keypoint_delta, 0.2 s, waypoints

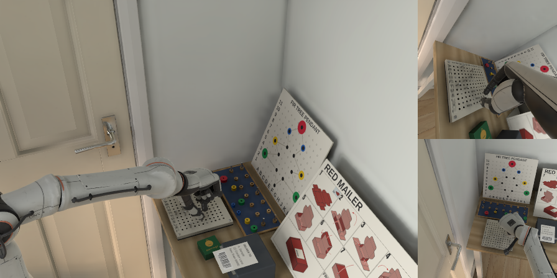R -41 1106 1086, 26 97 -2, 40 -9 91, 1, tips 21 50 176, 23 82 178, 9 64 93, -14 58 85, -31 59 77. Base. Camera 1169, -1 61 79, 100 2 0

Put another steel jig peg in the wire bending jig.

R526491495500501500500500509t500500500i500501500m500499505r500500503l501498505 B500500500
